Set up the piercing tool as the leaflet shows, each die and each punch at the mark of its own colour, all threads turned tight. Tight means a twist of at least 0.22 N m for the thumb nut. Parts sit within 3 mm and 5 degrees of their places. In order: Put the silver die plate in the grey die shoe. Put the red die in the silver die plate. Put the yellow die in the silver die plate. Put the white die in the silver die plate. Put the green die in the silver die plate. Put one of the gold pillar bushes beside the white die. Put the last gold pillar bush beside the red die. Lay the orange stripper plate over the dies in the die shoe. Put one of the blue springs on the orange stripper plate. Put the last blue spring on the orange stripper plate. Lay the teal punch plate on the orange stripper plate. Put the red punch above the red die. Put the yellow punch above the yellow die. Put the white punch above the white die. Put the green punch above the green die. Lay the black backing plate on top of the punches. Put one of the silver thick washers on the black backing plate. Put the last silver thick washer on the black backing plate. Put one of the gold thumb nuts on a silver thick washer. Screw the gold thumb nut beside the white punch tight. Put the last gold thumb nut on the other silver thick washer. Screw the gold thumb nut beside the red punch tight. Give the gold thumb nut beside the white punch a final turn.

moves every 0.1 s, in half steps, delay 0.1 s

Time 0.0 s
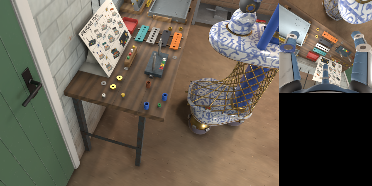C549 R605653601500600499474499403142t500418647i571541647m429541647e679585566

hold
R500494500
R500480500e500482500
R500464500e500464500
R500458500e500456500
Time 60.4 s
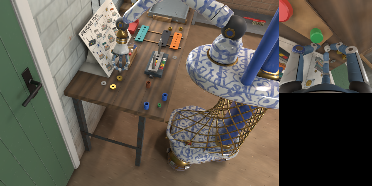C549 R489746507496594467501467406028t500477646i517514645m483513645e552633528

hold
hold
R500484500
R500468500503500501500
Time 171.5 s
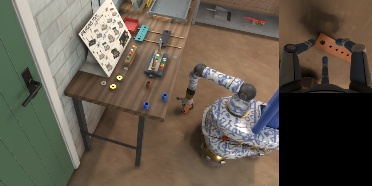C549 R633931578502600501564498576066t500459646i536520646m464519646e627790554

Rm498502500
Rt500498500i501501500m498501500
Rt500493502i505503502m494503502
Rt500482504i515509503m485509503
Rt500472502i525515501m476514501
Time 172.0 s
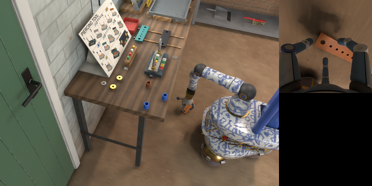C549 R633931578502600501564498577077t500453647i540523647m459523647e627790554

Rt500474499i526515498m475515498
Rt500481497m482511497
Ri509505498
hold
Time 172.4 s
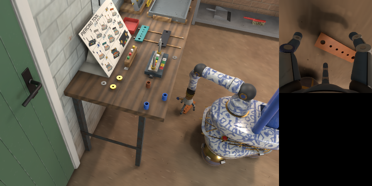C549 R633931578502600501564498577140t500422648i568539647m432539647e627790554

hold
hold
R502500504500490500500t500507500i496498500m503498500
R503500507500478500500t500513500i491495500m508495500
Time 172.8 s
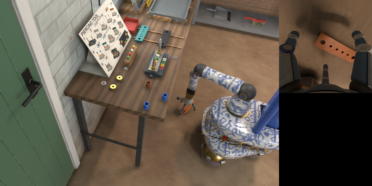C549 R633931578502600501564498577142t500418647i571541647m429541647e627790554

R506500508500470500500i490494500m510494500
R506500510500464500500t500509500i491495500m510494500
R505500513500460500500t500506500i490494500m510494500
R505500513500460500500i490494500m510494500
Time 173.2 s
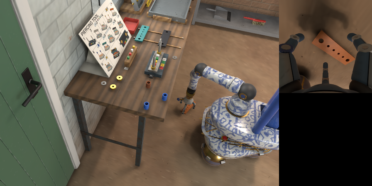C549 R635931580502600501546498589122t500432647i560535647m440535647e629790556

R507500512500460500500t500504500i490495500m510494500
R507500512500460500500t500506500i490495500m510494500
R507500512500460500500t500507500i496498500m504498500
R507500512500460500500t500508500i496498500m504498500
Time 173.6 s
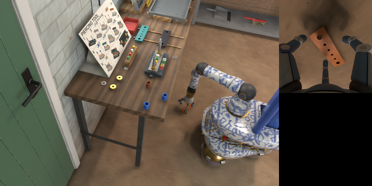C549 R636931583502600501513499599097t500439647i547528647m453527647e632790559

R505500513500460500500t500508500i498498500
R505500513500460500500t500501500i494496500m506496500
R507500512500460500500i499499500m501499500
R507500512500460500500t500502500
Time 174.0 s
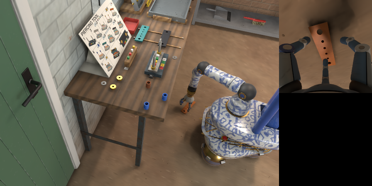C549 R637932585502600501485500599088t500446647i544526647m456526647e634791561

R507500512500460500500t500500499i501500500m499500500e509500507
R505500513500460500500t500507500i491495499m509495499e509502507
R505500513500462500500t500501500i501500500m500501500e512498508
R507500512500462500500t500502500i502501500e512498508
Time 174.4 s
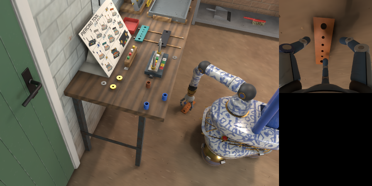C549 R639932588502600501455500589084t500447647i542524647m458524647e637791563

R507500512500460500500m495503500e512500508
R507500512500462500500e512500508
R506500510500468500500e512500508
R503500507500476500500e506502504
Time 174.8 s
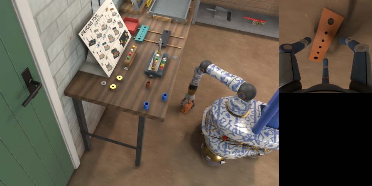C549 R640932590502600501431501572085t500449647i544525647m456525647e640791565

hold
R500500500500498500500
R500498500
hold
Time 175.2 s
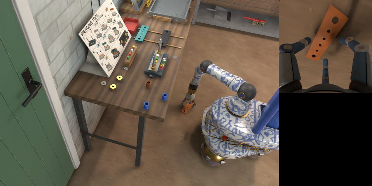C549 R640932591502600501423501564086t500449647i544525647m456526647e640791565

hold
hold
R500502500
R500506500
R502510499
